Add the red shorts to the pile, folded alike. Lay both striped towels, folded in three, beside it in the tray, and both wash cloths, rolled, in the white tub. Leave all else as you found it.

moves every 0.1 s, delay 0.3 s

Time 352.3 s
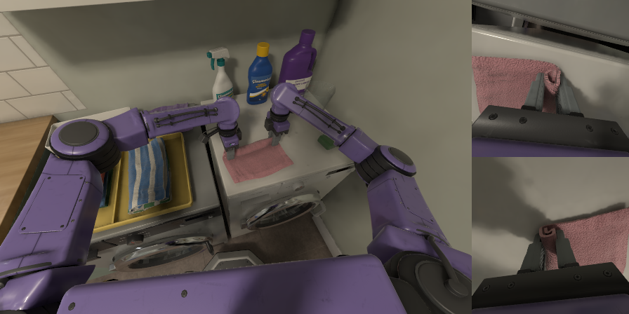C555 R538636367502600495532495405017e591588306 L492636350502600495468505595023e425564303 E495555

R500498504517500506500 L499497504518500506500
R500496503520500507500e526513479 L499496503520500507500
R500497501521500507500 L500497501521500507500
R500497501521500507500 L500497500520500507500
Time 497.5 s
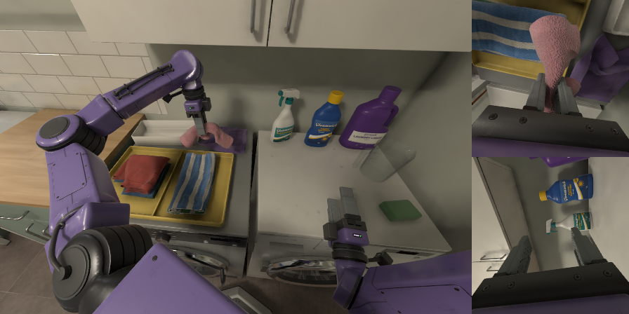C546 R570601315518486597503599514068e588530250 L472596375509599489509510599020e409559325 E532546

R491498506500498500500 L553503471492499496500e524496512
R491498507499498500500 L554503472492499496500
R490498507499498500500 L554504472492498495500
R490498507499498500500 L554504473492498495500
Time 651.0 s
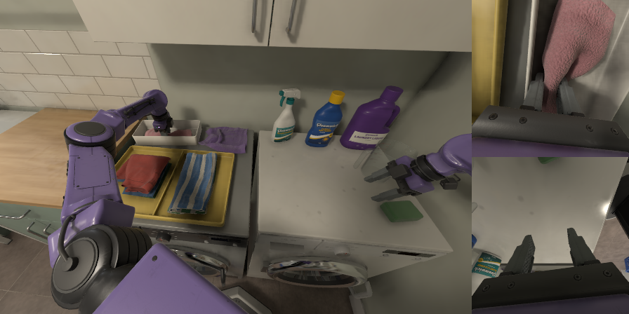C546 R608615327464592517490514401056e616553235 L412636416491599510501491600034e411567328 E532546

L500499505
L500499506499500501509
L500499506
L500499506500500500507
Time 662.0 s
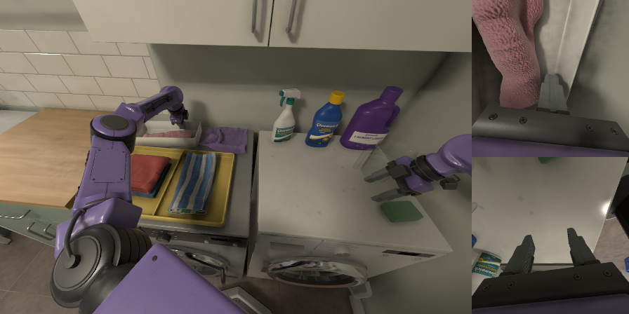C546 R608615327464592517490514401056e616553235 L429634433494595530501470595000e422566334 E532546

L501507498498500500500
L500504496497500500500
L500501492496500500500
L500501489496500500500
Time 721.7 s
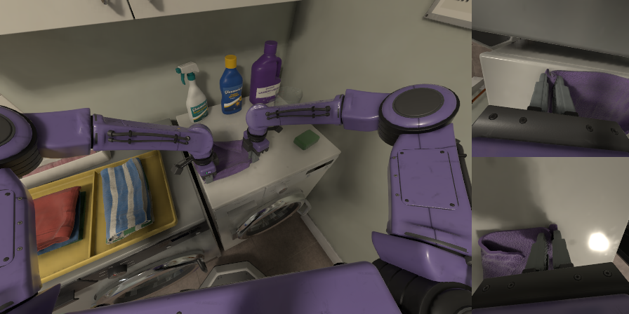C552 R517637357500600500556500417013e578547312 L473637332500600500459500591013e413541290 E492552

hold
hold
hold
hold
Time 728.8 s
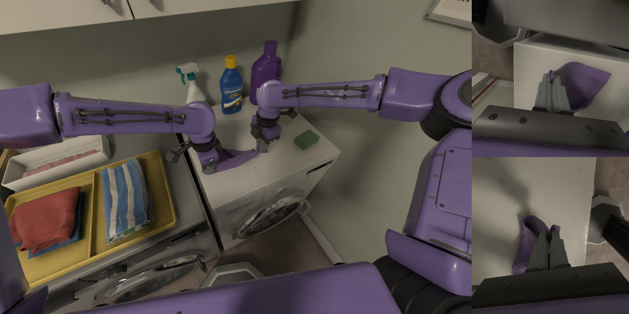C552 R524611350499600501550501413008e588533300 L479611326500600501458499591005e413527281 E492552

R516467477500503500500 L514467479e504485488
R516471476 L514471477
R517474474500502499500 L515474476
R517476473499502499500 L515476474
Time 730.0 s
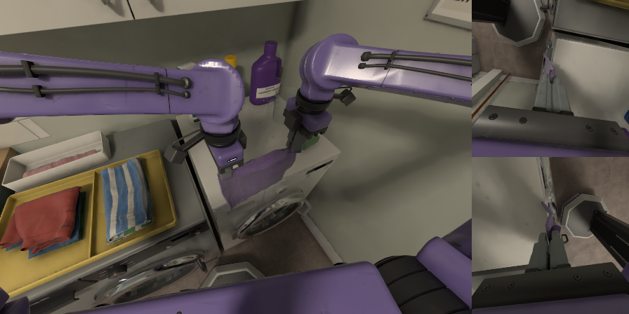C552 R540585325499600500543501410008e610529278 L494585303500600501458499591005e419513268 E492552

L499500500
hold
hold
hold
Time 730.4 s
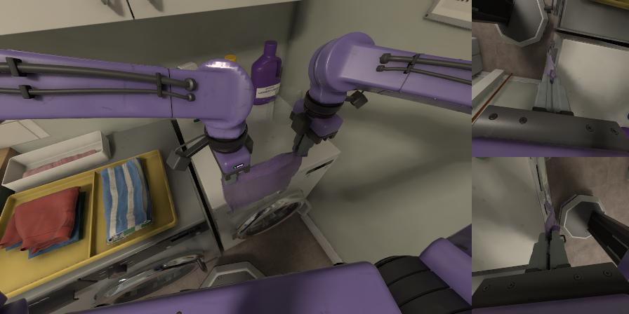C552 R541584323500600500543500410008e612531277 L495584301500600500458500591005e420512267 E492552

hold
hold
hold
hold
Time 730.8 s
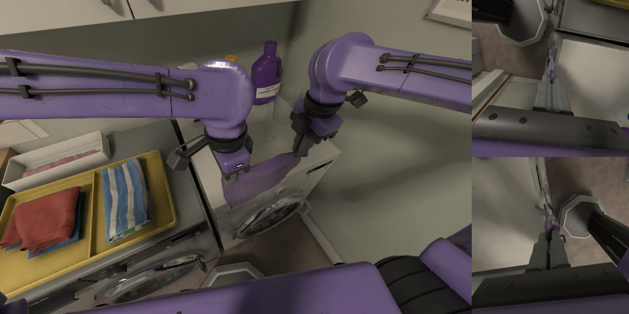C552 R541584323500600500543500410008e611531277 L495584301500600500458500591005e420512267 E492552

hold
hold
hold
hold
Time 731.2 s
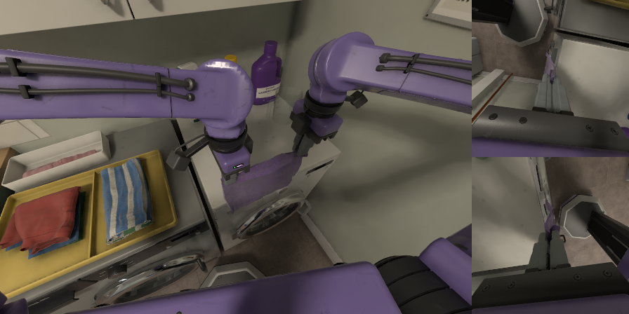C552 R541584323500600500543500410008e611531277 L495584301500600500458500591005e420512267 E492552

hold
hold
hold
hold
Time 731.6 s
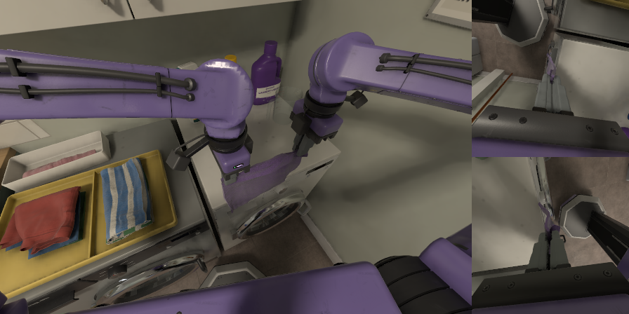C552 R541584323500600500543500410008e611531277 L495584301500600500458500591005e420512267 E492552

hold
hold
hold
hold
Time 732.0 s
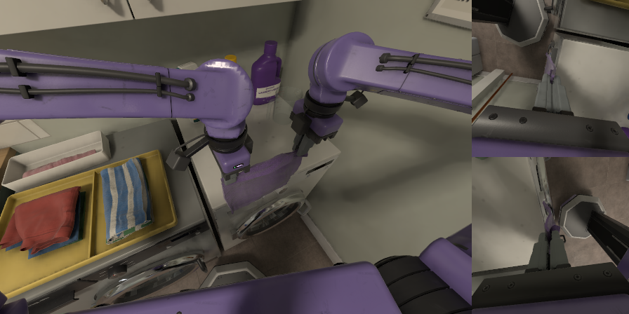C552 R541584323500600500543500410008e611531277 L495584301500600500458500591005e420512267 E492552

hold
hold
hold
hold
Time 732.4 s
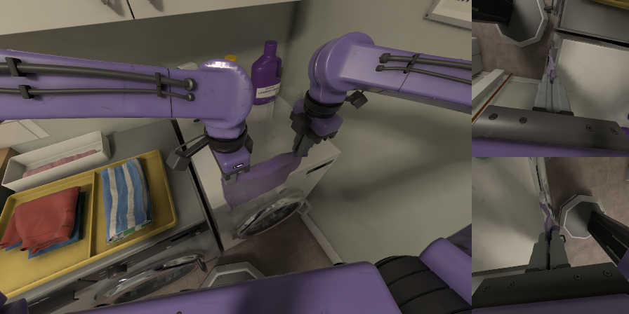C552 R541584323500600500543500410008e611531277 L495584301500600500458500591005e420512267 E492552

hold
hold
hold
hold
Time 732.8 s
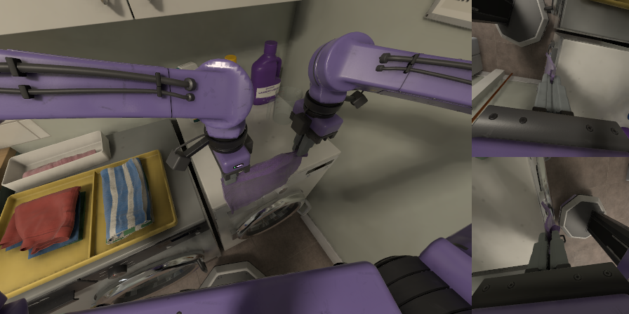C552 R541584323500600500543500410008e611531277 L495584301500600500458500591005e420512267 E492552

hold
hold
hold
hold
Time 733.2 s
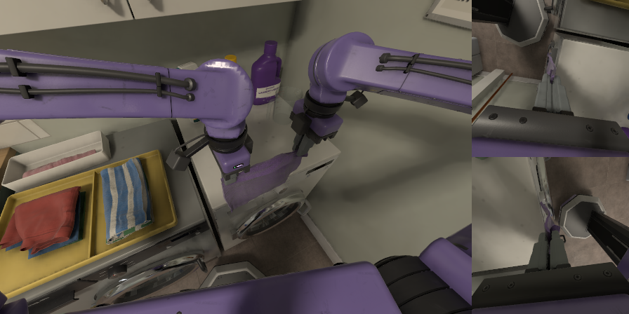C552 R541584323500600500543500410008e611531277 L495584301500600500458500591005e420512267 E492552

hold
hold
hold
hold
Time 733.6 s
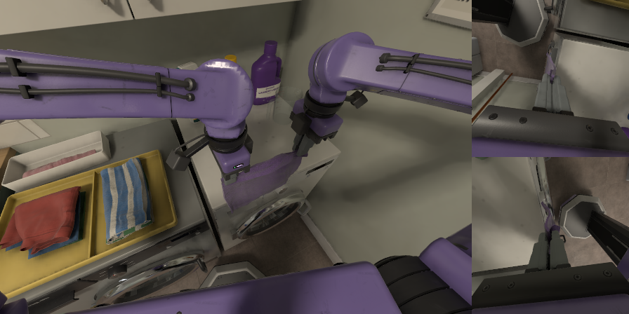C552 R541584323500600500543500410008e611531277 L495584301500600500458500591005e420512267 E492552

hold
hold
hold
R500503500 L500504500
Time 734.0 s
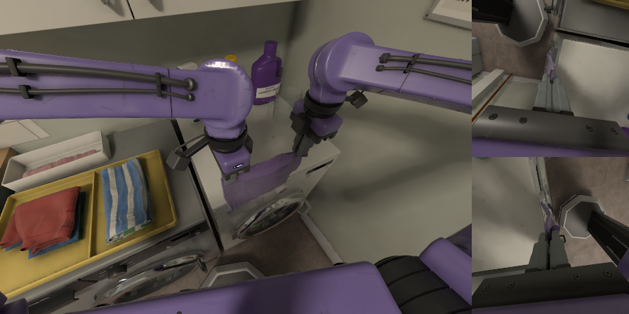C552 R541584323500600500543500410008e611531277 L495584301500600500458500591005e420512267 E492552

R500507501 L499508500
R499513502 L499513501
R499516503 L498515502
R498515505 L498515504
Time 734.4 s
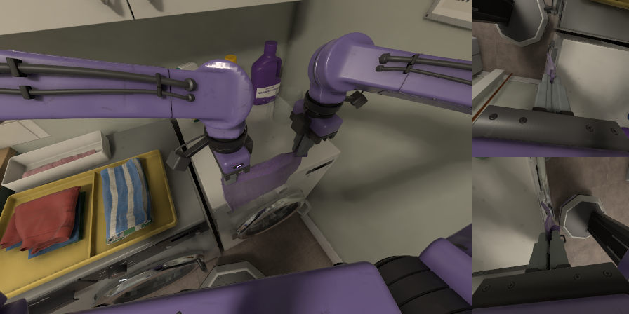C552 R541585323500600500543500410008e611531277 L495585301500600500458500591005e420512268 E492552

R497513506 L497513507
R495510512 L494510512e497507509
R492507518 L491508518e495509510
R488505526 L487506526
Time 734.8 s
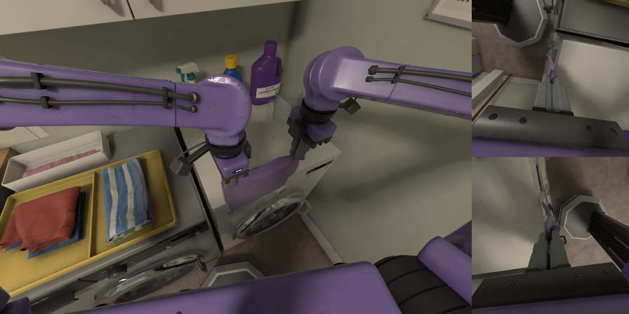C552 R540590325500600500543500410008e611532279 L494590303500600500458500591005e420513269 E492552

R485504532 L484504532
R482504537 L482504537
R482504539 L481503539
R482504539 L481504539
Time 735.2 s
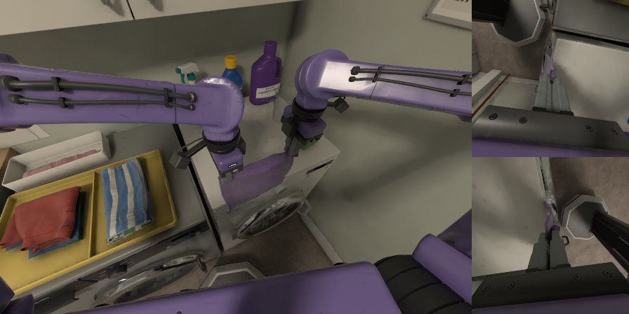C552 R537592331500600500543500410008e606531284 L491592310500600500458500591005e418517273 E492552

R483505537e474503524 L482505537e496514513
R484507534 L483508534
R485511532 L484511531
R486514531 L485515530
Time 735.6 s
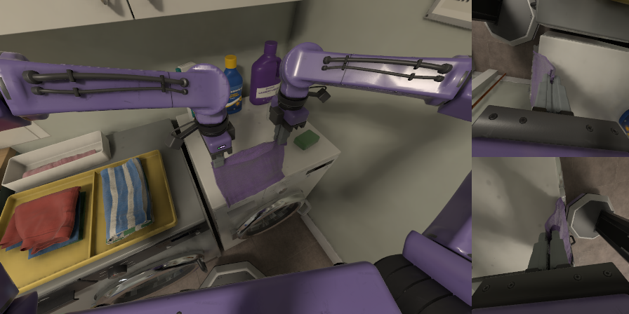C552 R531593344500600500543499410008e597530292 L485593322500600500458500591005e417520276 E492552

R486518529 L486518529
R487521528 L486521528
R488523528 L487523527
R488524527 L487524526e500519514
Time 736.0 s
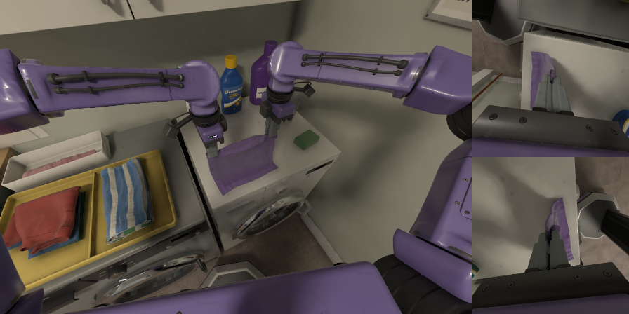C552 R526598354500600500543499410008e589532300 L480598332500600500458500591005e416525280 E492552

R489525525 L488525525e500520514
R489525524502500501500 L489524523502499501500e500518513
R490524523503500502500 L489524522503500502500e502514510
R490523522506500503500 L490524521505500503500e503511508
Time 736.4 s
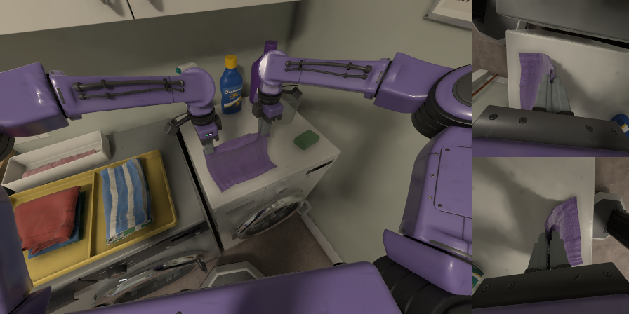C552 R522607364500600500543500410008e581536305 L475607342500600500458500591005e417531285 E492552

R491523521507501503500 L490524520507500503500e503510507
R491523520508501503500 L491523520508500504500e503509506
R492523519509500504500 L491523519509500504500
R492524518509500504500 L491524518509500504500
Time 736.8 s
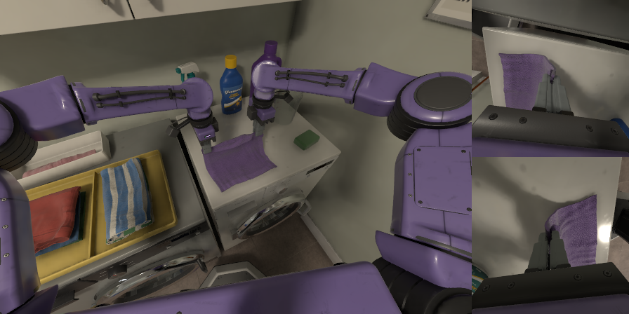C552 R519614370498600504543505410008e578541309 L472614348498600504458495590005e417536288 E492552

R493523517509500504500 L492524516509500504500
R494520514508500503500e501512504 L494521513508500503500
R496516510506500503500 L495516510506500503500
R498510506504500502500 L497509506
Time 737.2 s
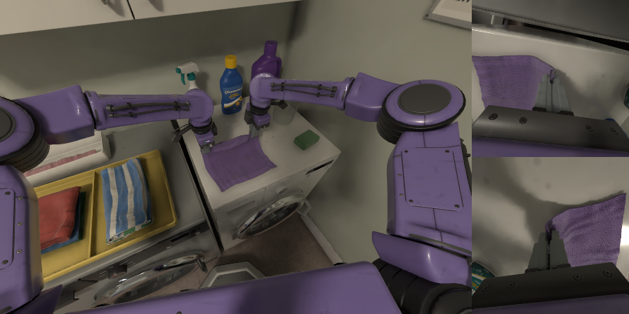C552 R516622376494599513542515411008e577545311 L470622354494599513458485590005e418538290 E492552

hold
L499501501
hold
hold
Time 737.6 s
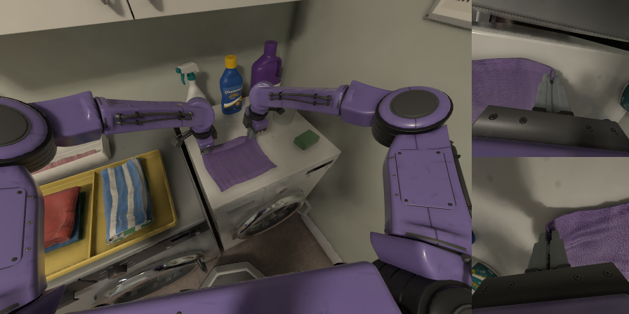C552 R515626379491598518542520411008e577548312 L468626357491598518458480589005e419540291 E492552

R500500501504500501500 L500500500504500502500
R500500501508500503500 L500500501508500504500
R500501501514500506500 L500501500514500507500
R501501501518501508500 L499501500518500509500e513482493
R501502501520500510500 L499502499521500510500
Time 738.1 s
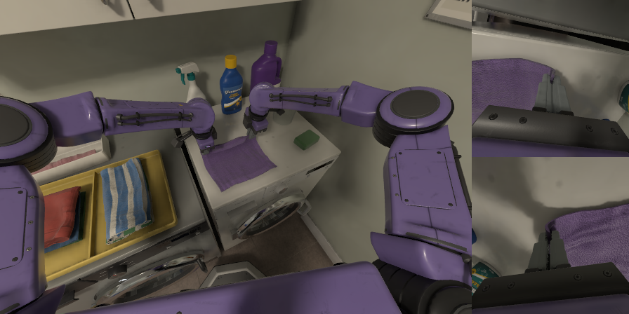C552 R515626379489597524542526413008e578548311 L468626357489597523459474588005e420539290 E492552

R501502500521500510500e525496488 L500502500522500510500
R500502500521500510500 L500502499522500510500
R501503499522500510500 L500503499521500510500
R500504498521500510500 L500503498521500510500
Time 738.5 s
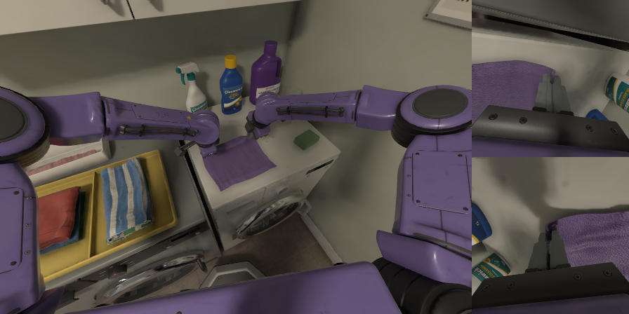C552 R515627380481589542538546420008e586545308 L468627357480589542462454580004e426532289 E492552

R501505497520499510500 L500504497520500510500e538494497
R501507496519500509500 L501506496520500509500e539500499
R502508496519500509500 L502508496519500509500e537505501
R502509495518500509500 L502509495518500508500e532512504
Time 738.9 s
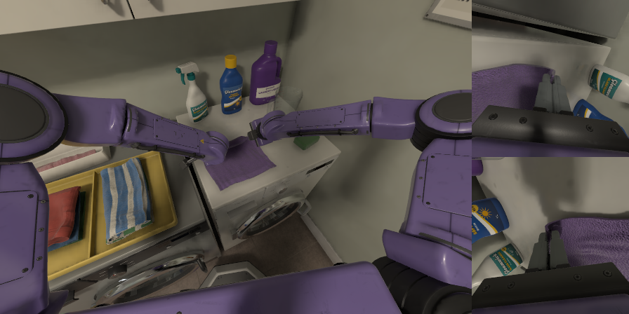C552 R515628379470572563531569435008e593548306 L468628357470572563470430565004e437528287 E492552

R503508495517500508500 L503508494516500508500e524516507
R504506493513500506500 L504507492512500506500e514516508
R505504492509500504500 L504505491508500504500e507513507
R505503490 L504504490e501510506
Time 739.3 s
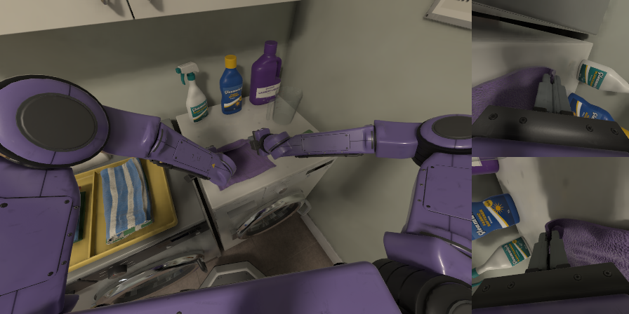C552 R515631377464555575524583450008e601560304 L469631355464555576477416550004e448531288 E492552

R505503490 L504503489e498508505
R505503490 L504503489e496506504
R505503490 L504503489e496506504
R505503490 L504502490e495506504
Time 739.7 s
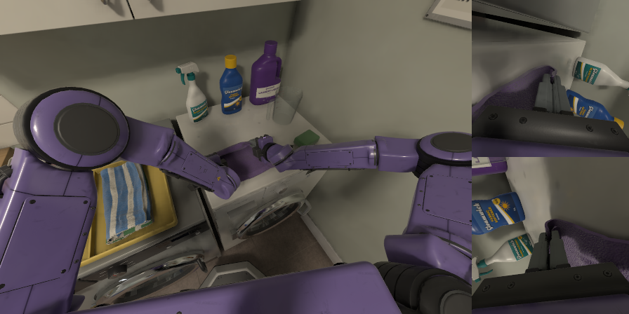C552 R517632374463550578522587455008e605565301 L471632352463550578479414546004e449534290 E492552

R505502491 L504502491e495506504
R504502491 L504502491e498505503
R504502492 L503502492e501503501
R504501494 L503501493e503501500
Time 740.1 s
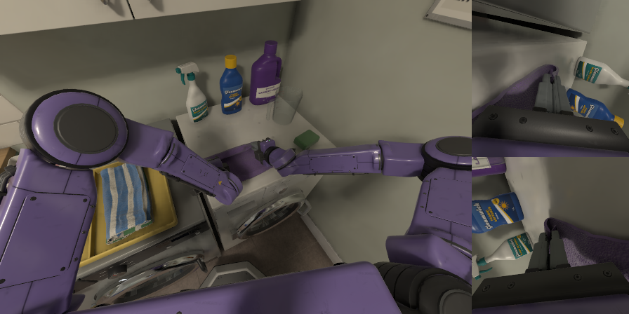C552 R518633371463550578522587455008e607566300 L472633349463550578479414546004e447536291 E492552

R503500495 L502500495
hold
L500500498
R500500500
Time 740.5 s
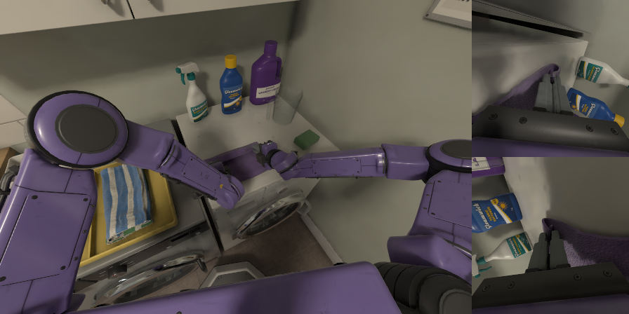C552 R519633369463550578522587455008e609567298 L473633347464550578479414546004e447537291 E492552

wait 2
R500499500499501500500 L499498500500499500500
R500497500498501499509 L499497500499499499513
R500496500 L499496500498499499500
R500497499498500499500 L500496500498500499500
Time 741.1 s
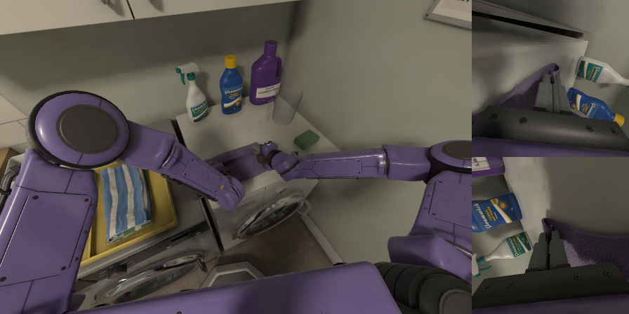C552 R520633368463550578521586455008e609567298 L473634346463550578479414546004e448537291 E492552

R500498499498500499500
R501498500 L500499499499500499500
R506499500498500499500 L496500495498500499500
R512499501498500499500 L492499491498500499500
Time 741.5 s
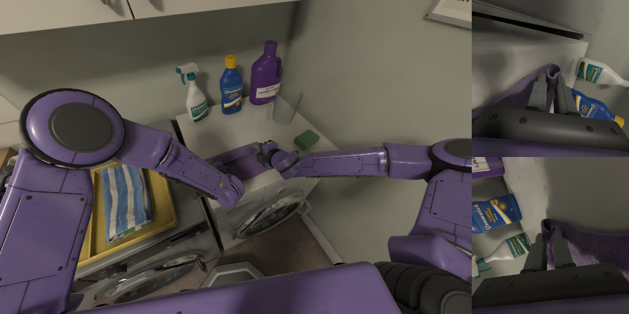C552 R520632368464552577522585453017e609565298 L473632346463552577478415547017e446535291 E492552

R518499501497500498500 L488499487497500499500
R521499501496500498500 L486498485496500498500
R521498502 L484498485
R521498502 L484498486e484492496
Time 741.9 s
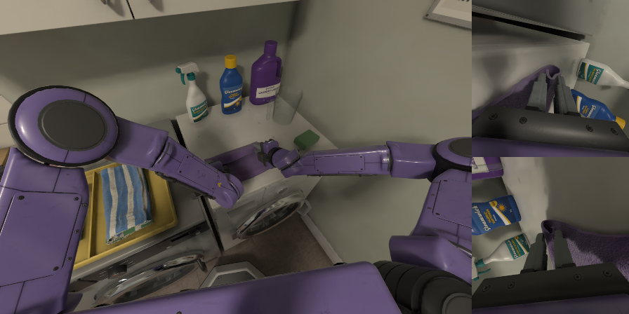C552 R523632369465555576523584450017e611564296 L471632344464554576477416549017e444534290 E492552

R514498502 L488499490
hold
L498500498
hold
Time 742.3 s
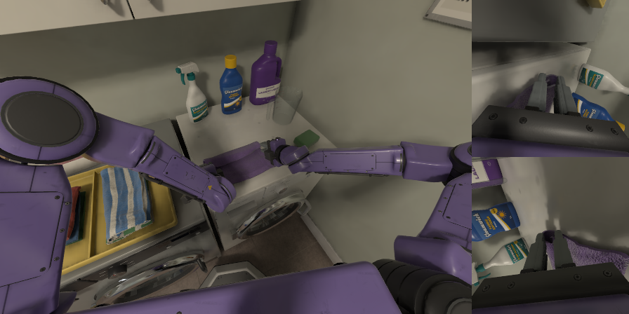C552 R530632369465557574524582448017e615562292 L466632339465557574475418552017e439531289 E492552

hold
R499496500496500498503 L500496501496500499500
R498491500492500497506 L502491502492500497506
R496485500487500494500 L503485504487500494500
